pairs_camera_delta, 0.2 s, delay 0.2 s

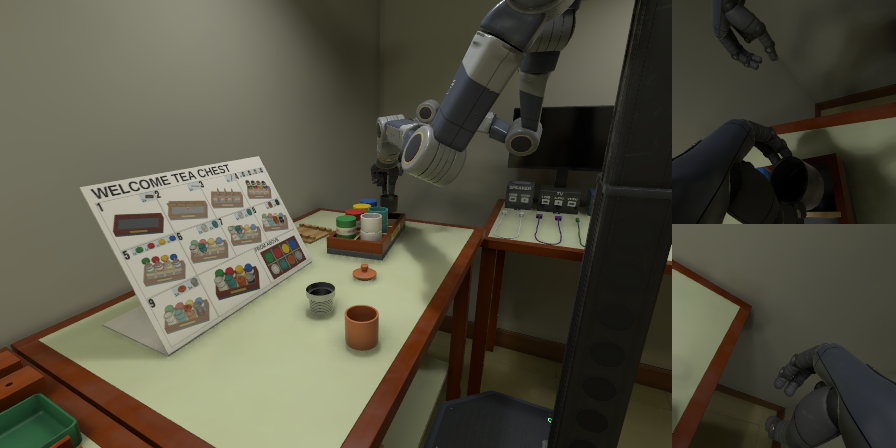R 214 -191 1298, 3 95 30, -75 -18 64, 30, tips 15 24 124, 24 70 125, 6 70 125, -10 40 66, -22 39 60. L 166 -89 1107, 3 95 30, 1 30 -95, 48, tips 15 -14 124, 24 -77 125, 6 -78 125, -10 -42 56, -22 -42 51. Base. Camera 368, -3 -95 -30

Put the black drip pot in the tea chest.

R: position x=+0 y=+0 z=+0 grip=+1 thumb thumb_x=+0 thumb_y=+0 thumb_z=+0 index index_x=+0 index_y=-1 index_z=+0 middle middle_x=+0 middle_y=+0 middle_z=+0 ring ring_x=+0 ring_y=+0 ring_z=+0 little little_x=+0 little_y=+0 little_z=+0 | L: position x=+3 y=+15 z=+7 rotation rx=-0.6 ry=+0.0 rz=-0.1 grip=-15 thumb thumb_x=+1 thumb_y=-24 thumb_z=-5 index index_x=-1 index_y=+12 index_z=-2 middle middle_x=+0 middle_y=+13 middle_z=-3 ring ring_x=+0 ring_y=+0 ring_z=+0 little little_x=+1 little_y=+1 little_z=+1 | base forward=+0 left=+0 turn_left=+0.0
